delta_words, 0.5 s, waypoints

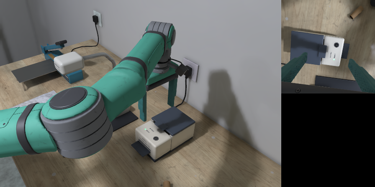R 56 581 696, 1 100 0, -79 1 -61, 114. Camera 767, 0 59 81, 100 0 0

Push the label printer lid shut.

R left 6 up 16 near 4 tipleft 1 open 14
